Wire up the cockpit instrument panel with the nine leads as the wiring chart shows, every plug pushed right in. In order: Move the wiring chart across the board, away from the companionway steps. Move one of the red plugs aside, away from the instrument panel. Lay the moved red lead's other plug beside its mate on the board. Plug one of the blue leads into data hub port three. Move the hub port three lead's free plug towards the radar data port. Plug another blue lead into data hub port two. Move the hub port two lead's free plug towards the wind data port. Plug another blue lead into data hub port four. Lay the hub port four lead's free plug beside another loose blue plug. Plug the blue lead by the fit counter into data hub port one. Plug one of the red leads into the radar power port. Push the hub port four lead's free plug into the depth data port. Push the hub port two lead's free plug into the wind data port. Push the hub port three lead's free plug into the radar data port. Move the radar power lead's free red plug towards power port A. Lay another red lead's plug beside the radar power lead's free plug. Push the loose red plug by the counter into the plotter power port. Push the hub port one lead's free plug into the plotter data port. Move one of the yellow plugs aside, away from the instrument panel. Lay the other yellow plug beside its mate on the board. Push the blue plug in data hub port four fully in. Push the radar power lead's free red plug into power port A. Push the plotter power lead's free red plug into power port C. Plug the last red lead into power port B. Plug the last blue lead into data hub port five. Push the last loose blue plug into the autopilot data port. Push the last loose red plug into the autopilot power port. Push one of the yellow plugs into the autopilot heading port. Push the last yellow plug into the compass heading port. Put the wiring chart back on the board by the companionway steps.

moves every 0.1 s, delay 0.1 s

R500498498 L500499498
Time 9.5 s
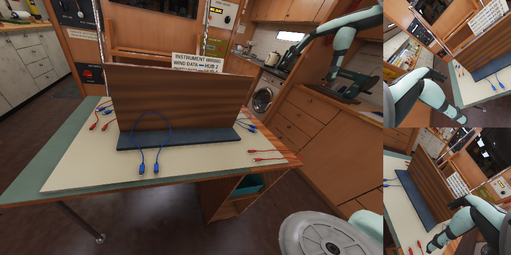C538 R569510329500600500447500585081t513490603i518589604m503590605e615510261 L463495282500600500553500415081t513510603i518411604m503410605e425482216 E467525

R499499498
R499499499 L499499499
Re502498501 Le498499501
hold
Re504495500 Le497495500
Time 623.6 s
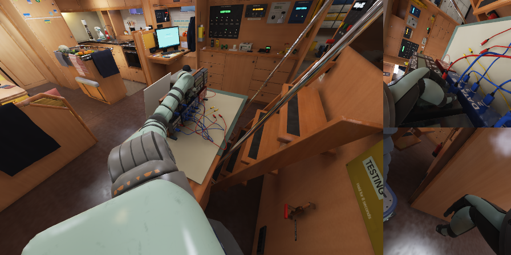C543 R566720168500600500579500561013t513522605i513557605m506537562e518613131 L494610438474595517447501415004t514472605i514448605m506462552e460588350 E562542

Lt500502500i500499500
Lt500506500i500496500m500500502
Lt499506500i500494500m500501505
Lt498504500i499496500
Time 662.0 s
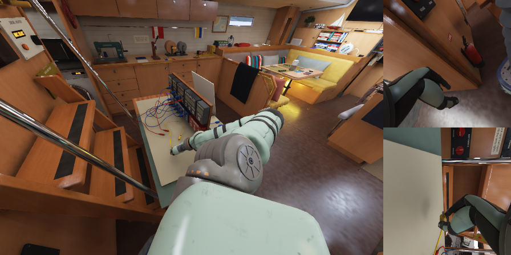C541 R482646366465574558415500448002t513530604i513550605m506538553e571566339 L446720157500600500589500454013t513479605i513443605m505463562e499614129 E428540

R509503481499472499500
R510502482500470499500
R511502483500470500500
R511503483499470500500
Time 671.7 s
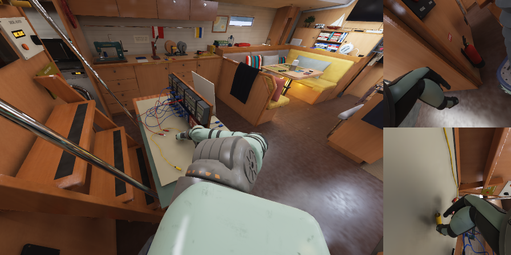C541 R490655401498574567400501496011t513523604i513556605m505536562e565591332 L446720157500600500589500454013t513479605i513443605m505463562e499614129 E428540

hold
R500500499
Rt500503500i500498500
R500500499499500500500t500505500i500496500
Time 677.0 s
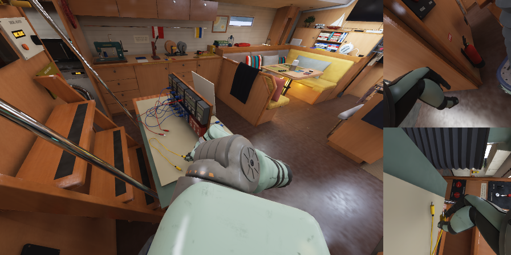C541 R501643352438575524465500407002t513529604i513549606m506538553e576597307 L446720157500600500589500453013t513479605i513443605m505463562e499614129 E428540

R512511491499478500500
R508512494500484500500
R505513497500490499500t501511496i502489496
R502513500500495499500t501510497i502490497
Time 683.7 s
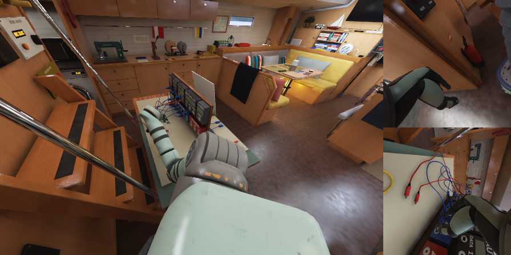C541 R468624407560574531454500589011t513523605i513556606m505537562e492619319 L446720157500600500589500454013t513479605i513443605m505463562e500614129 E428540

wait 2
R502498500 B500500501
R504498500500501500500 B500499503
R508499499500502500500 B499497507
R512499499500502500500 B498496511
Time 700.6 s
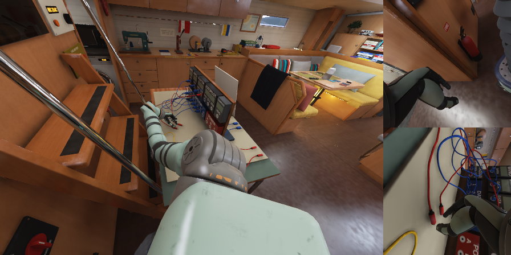C542 R485638409563574477534500594010t513524605i513555605m506536562e480606329 L452719155500600500588500453013t513479605i513443605m505463562e505613128 E428540

R500511499
R501507499
hold
Rt500499500
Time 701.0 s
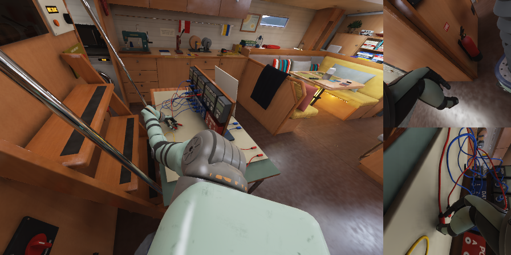C542 R485643408563574477534500594010t513524605i513555605m506536562e481606329 L452719155500600500588500453013t513479605i513443605m505463562e505613128 E428540

R501500500t500503500i500497500
Rt500505500i500495500
Ri500494500
Rt501506500i501493500
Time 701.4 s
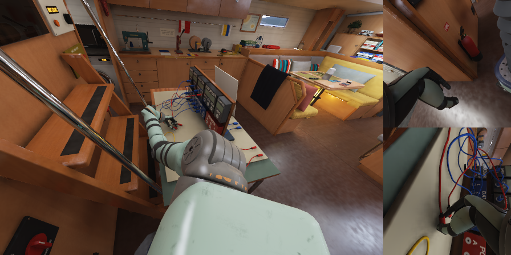C542 R485643409563574477534500594009t512524605i513555606m506536562e481606330 L452719155500600500588500453013t513478605i513443605m505463562e505613128 E428540

R501500499t500506500i501492500
Rt500504500i501491499
Rt500502499i501493498
Rt501506498i502489497
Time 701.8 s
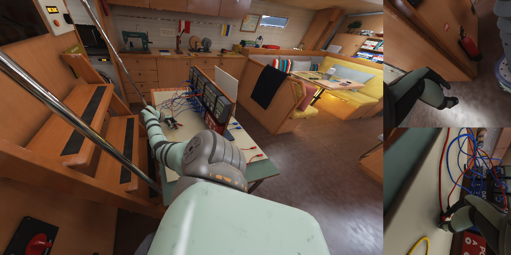C542 R485643409563574477534500594002t512529605i513552607m506536562e481606330 L452719155500600500588500453013t513479605i513443605m505463562e505613128 E428540

Rt502510496i503485495m500500497
Rt502512496i503484494
hold
Ri503483494m500500497
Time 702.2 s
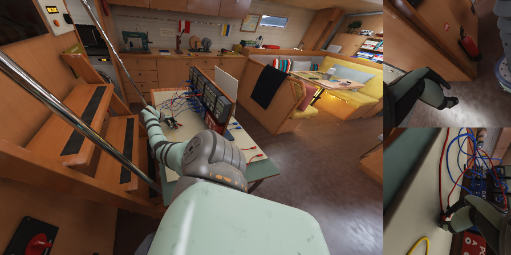C542 R485643409563574477534499594001t513531604i513552607m506537561e481606330 L452719155500600500588500453013t513479605i513443605m505463562e505613128 E428540

hold
Rm500500497
hold
Rt501511496i502482494m500500497
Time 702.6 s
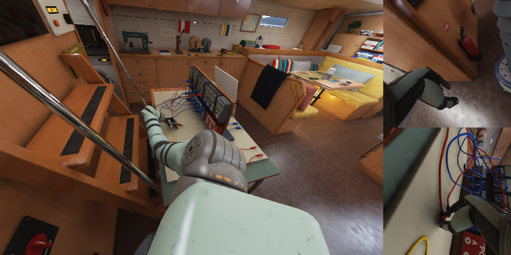C542 R485643409563574477534499594000t513531604i514551607m506537557e481606330 L452719155500600500588500453013t513479605i513443605m505463562e504613128 E428540

R500498499t501512496
R501495499m500500498
R503488498500497500500t501511497i502485495m500501498
R506483495500492500500t501508498i501489497e510514489
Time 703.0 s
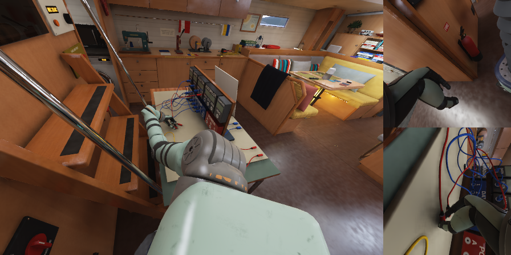C542 R485642408563574477534500594001t513530605i513550606m506537554e481606329 L452719155500600500588500453013t513479605i513443605m505463562e505612128 E428540

R511480492500486500500t501508498i501491497m500501500
R515478490500481500500t502511497i502490497
R520477487500477500500t502512496i502488496
R524477485500476500500t501513496i502487496
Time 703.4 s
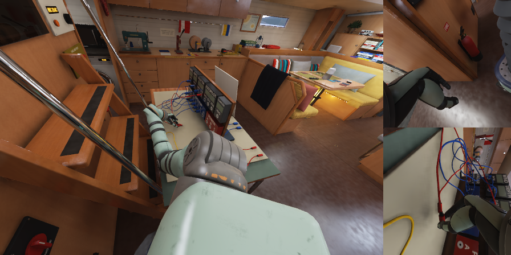C542 R489634406566575490514500599002t513529605i513549606m506538553e488615322 L452719155500600500588500453013t513479605i513443605m505463562e505613128 E428540

R528480485500477499500t501514495i502486495m500500499
R531483487500478499500t501515495i503484494
R532488493499482499500e541511490
R533494499500487499500t501514495e539506496
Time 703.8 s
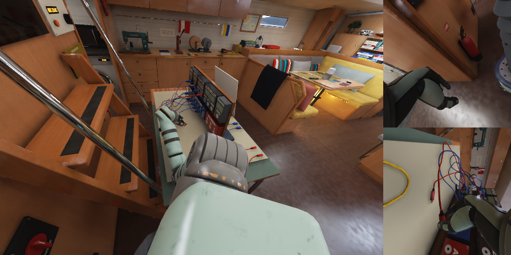C542 R500626401565574515478500598002t513530605i513549606m506538553e505624313 L452719155500600500588500453013t513479605i513443605m505463562e504613128 E428540

R533500504500490499500e536503497
R532503507500493500500t501511497i501489496e533500499
R529503508500495500500t500507498i500492498m500500501
R525502507500496500500
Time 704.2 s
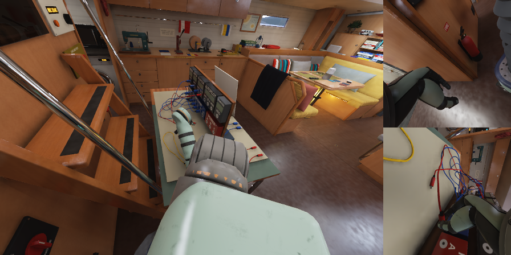C542 R513625402563574525463500593002t513529605i514549606m506538553e521626311 L452719155500600500589500453013t513479605i513443605m505463562e504613128 E428540

R520500506t500509497m500499502
R515499504
R509499503
R506499502
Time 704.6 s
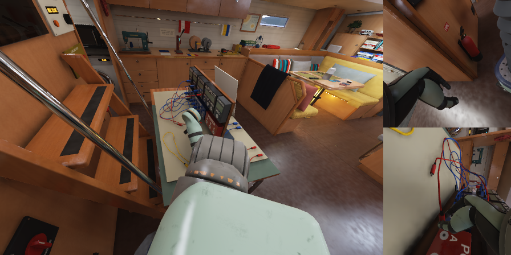C542 R523627405562574527459500591002t513530605i513550607m506537554e528625311 L451719155500600500588500453013t513479605i513443605m505463562e504613128 E428540

hold
R501498500
hold
hold
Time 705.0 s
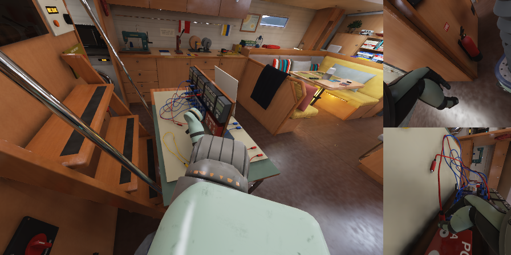C542 R525627406562574527459500591001t513530605i513550607m506537555e530625312 L452719155500600500588500453013t513479605i513443605m505463562e504613128 E428540

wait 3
R499499500
hold
R499499499
hold
hold
Rt500507498i502490497m500500501
hold
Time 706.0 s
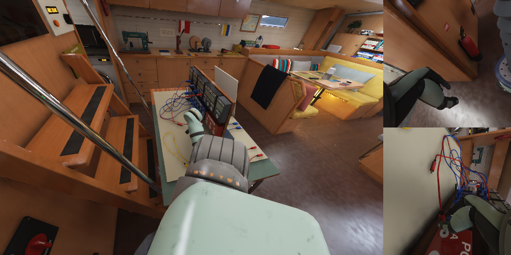C542 R525627405562574527459500591001t513530605i513550607m506537555e530625311 L452719155500600500588500453013t513479605i513443605m505463562e504613128 E428540

hold
hold
hold
hold
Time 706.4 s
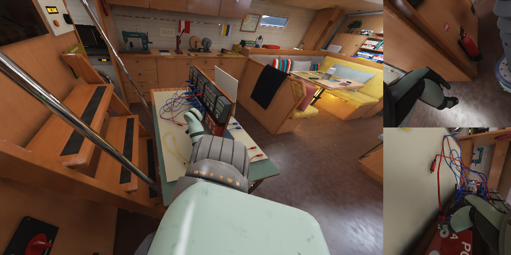C542 R525627405562574527459500591002t513529605i514550607m506537555e530625311 L452719155500600500588500453013t513479605i513443605m505463562e504613128 E428540

hold
hold
hold
hold
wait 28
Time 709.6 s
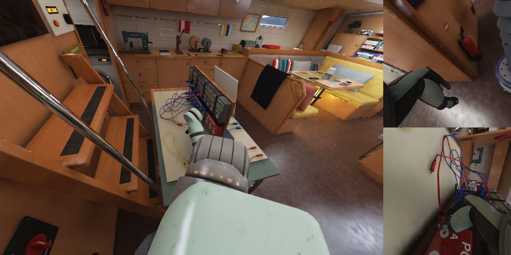C542 R525627405562574527459500591002t513529605i514550607m506537555e530625311 L452719155500600500588500453013t513479605i513443605m505463562e504613128 E428540

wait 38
Rt501508498i501491497
hold
hold
hold
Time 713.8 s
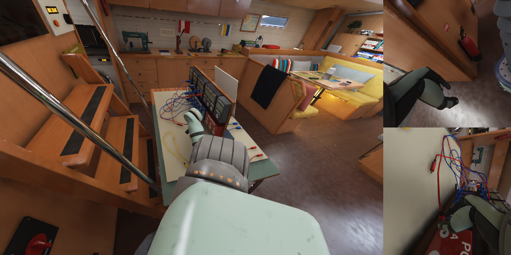C542 R525627405562574527459500591002t514529605i513549606m506537555e530625311 L452719155500600500588500453013t513479605i513443605m505463562e504613128 E428540

hold
hold
hold
hold
hold
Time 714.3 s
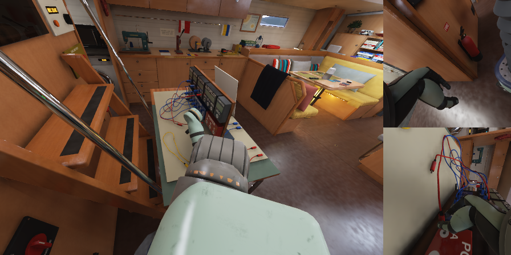C542 R525627405562574527459500591002t514529605i513549606m506537555e530625311 L452719155500600500588500453013t513479605i513443605m505463562e504613128 E428540

hold
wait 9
Rt499509497
hold
hold
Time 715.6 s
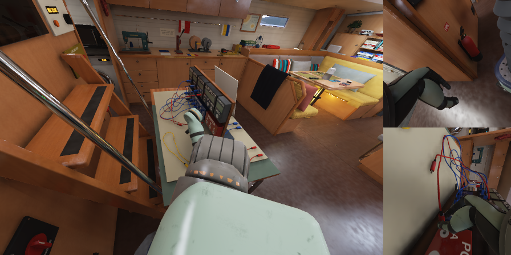C542 R525627405562574527459500591002t514529605i513549606m506537555e530625311 L452719155500600500588500453013t513479605i513443605m505463562e504613128 E428540

hold
hold
hold
hold
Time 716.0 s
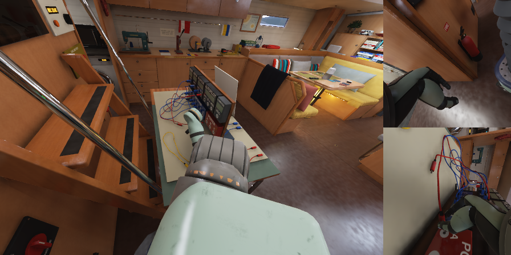C542 R525627405562574527459500591002t513529605i513550606m506537556e530625311 L452719155500600500588500453013t513478605i513443605m505463562e504613128 E428540

hold
hold
hold
hold
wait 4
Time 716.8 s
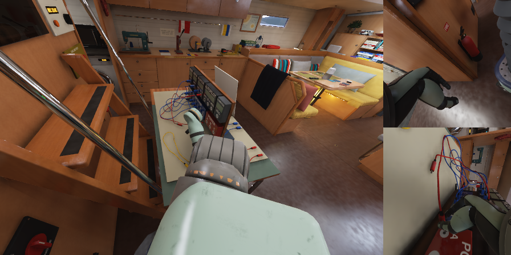C542 R525627405562574527459500591002t513529605i513550606m506537556e530625311 L452719155500600500588500453013t513479605i513443605m505463562e504613128 E428540

hold
hold
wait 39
R502498501t501510497
R505497503499500502500t501511497i501490497m500500499
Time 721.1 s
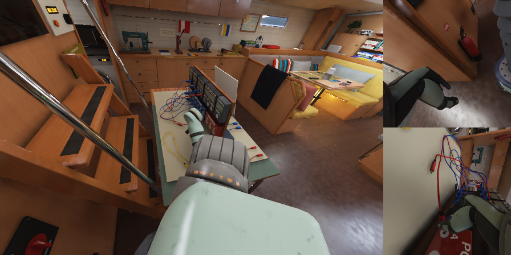C542 R525627406562574527459500591002t513529605i513550606m506537556e530625311 L452719155500600500588500453013t513479605i513443605m505463562e504613128 E428540

R507497504499501503500
R508497504499501502500i502489497m500501498
R508498503
R507498502500500501500
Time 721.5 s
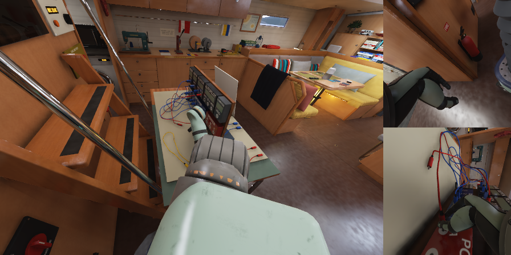C542 R528626407560576526460500592001t513530605i513550607m506538554e530624313 L452719155500600500588500453013t513479605i513443605m505463562e504613128 E428540

R505498501
R504498501
Rt500511496i502487495m500500499
Rt500513496i502485495
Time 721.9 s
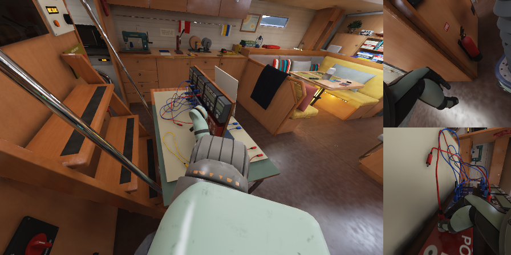C542 R530626408559577526460500592002t514530605i513550607m506538554e532624314 L452719155500600500588500453013t513479605i513443605m505463562e504613128 E428540

Rt499515495i502484494
Rt500517494i503483493
Rt500518493i504481492
Rt500519492i504479491
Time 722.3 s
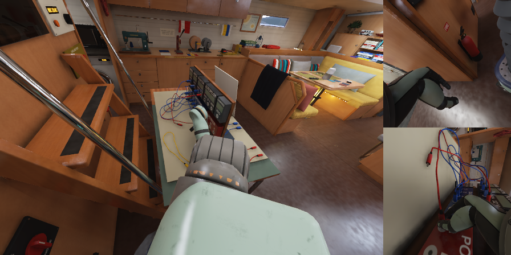C542 R530626408559577526460500592001t514530605i513550606m506538553e532624314 L452719155500600500588500453013t513479605i513443605m505463562e504613128 E428540

hold
hold
hold
hold
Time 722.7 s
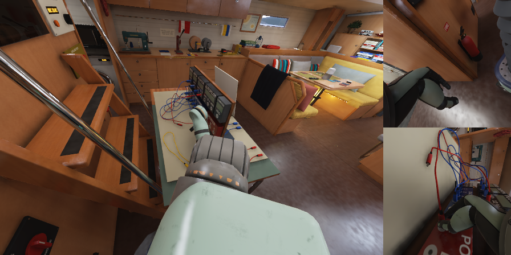C542 R530626408559577526460500592001t514530605i513549606m506538553e532624314 L452719155500600500588500453013t513478605i513443605m505463562e504613128 E428540

hold
R501498499
R500498498t500523490i504477490
Rt501523490
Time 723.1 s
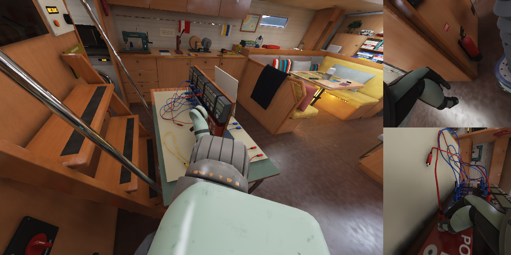C542 R530626408559577526460500592001t514530605i513549606m506538553e532624314 L452719155500600500588500453013t513479605i513443605m505463562e504613128 E428540

R501499499t501520492i504479492
R502499500t500514495i502485494
R504499500t500512496i502486495
R505499500t500514495i503483494
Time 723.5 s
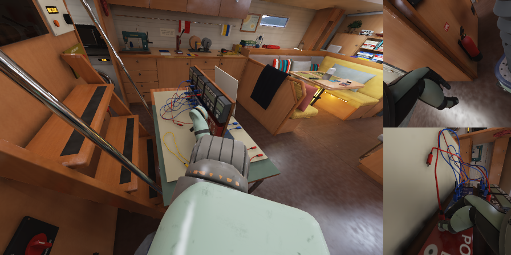C542 R530626408559577526460500592001t514531605i513550606m506538553e532624313 L452719155500600500588500453013t513479605i513443605m505463562e504613128 E428540

R505499500t500517494i503481493
R505499500t500519492i503479491
Rt500520492i504477490
Rt500522490i503475488
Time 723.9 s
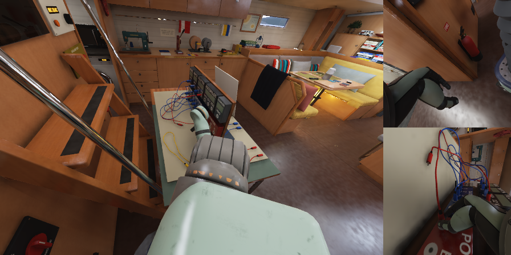C542 R531626408559577526460500592000t514531605i516550607m506538553e533624313 L452719155500600500588500453013t513479605i513443605m505463562e505613128 E428540

hold
Rt501522490
Ri504475489
hold
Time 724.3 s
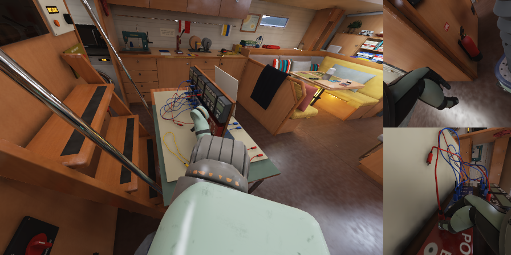C542 R531626408559577526460500592000t514531604i514550606m506538553e533624313 L452719155500600500588500453013t513479605i513443605m505463562e505613128 E428540

hold
Rt503530484i507466481
R504499501t504535478i508461474
R505499501t504536478i509460474
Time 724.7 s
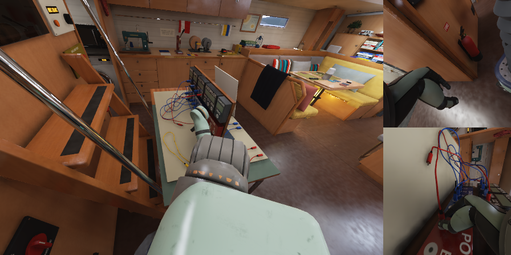C542 R531626408559577526460500592000t514532604i513550606m506538553e533624313 L452719155500600500588500453013t513479605i513443605m505463562e505613128 E428540

R508499501i509460473
R509499502
R510500502
R510500501
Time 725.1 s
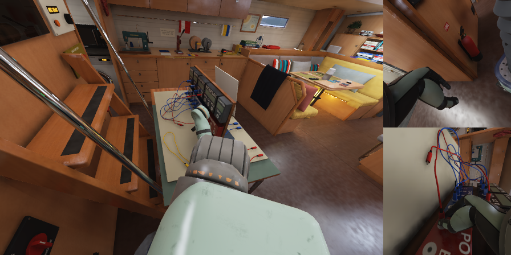C542 R532626408559577526460500592000t515533604i513550606m506538553e534623314 L452719155500600500588500453013t513479605i513443605m505463562e505613128 E428540

hold
R507500500t501534479
R504501500
Rt498533480
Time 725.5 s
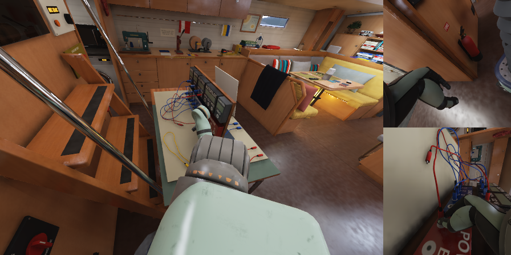C542 R533626408559577526460499592000t518534603i513550606m506538553e535623314 L452719156500600500588500453013t513479605i513443605m505463562e505613128 E428540

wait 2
R504501500t497528484i508464478
R503500500t496524487i507467482
R502499500t495522489i506470484
R502499500t494520491i505472486
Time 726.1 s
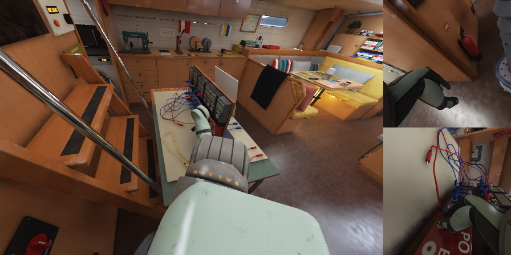C542 R532626408559577526460499592000t517533604i513550606m506538553e534623314 L452719155500600500588500453013t513479605i513443605m505463562e505613128 E428540

R502499500t494519491i505473487
Rt495519492i505474488
Rt495519492i504475489
Rt495518492i504476489
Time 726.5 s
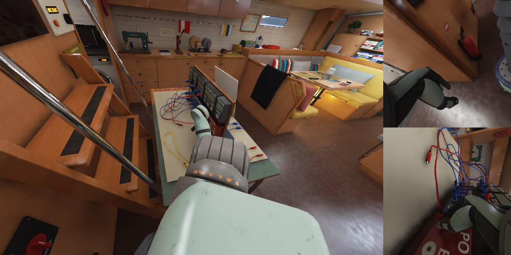C542 R532626408559577526460500592000t515532604i513550606m506538553e533623314 L452719155500600500588500453013t513479605i513443605m505463562e505613128 E428540

Ri504477490
Rt495518493
Rt496514495i503483493
R501499500t499505498i501494498
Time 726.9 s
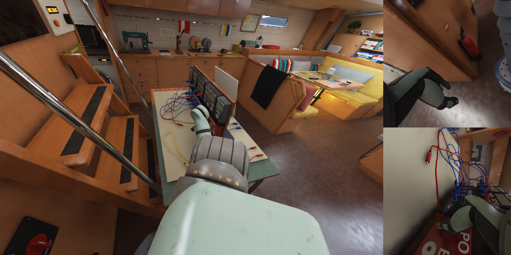C542 R532626408559577526460500592000t514531604i514549606m506538553e533623314 L452719155500600500588500453013t513478605i513443605m505463562e505613128 E428540

R499499500t501500500i499501500
R497501499t503498500i497502500
R495503499t503498500i499502500
R496502499t502497500i499502500
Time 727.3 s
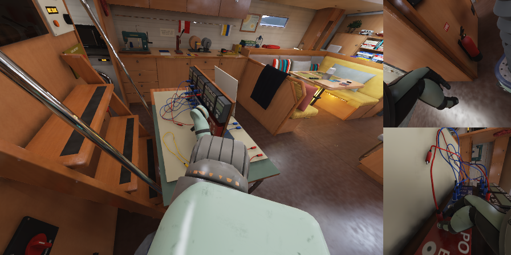C542 R531626408559577526461500592001t512531604i514550607m506538553e532624314 L451719155500600500588500453013t513479605i513443605m505463562e504613128 E428540

Rt501495500i499506499m500500501
Rt500493500m500500502
Rt499503500i500494499m499499510
Ri500493500
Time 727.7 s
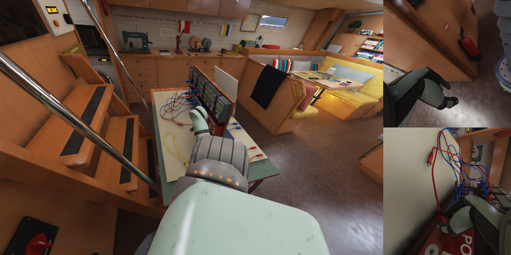C542 R530627408559577526460500592009t514525604i513555606m506538553e532624313 L452719155500600500588500453013t513478605i513443605m505463562e504613128 E428540

hold
Rt500505500i501496500m500500502
Rt500504499i501494498
Rt501507497i502490496m500500498
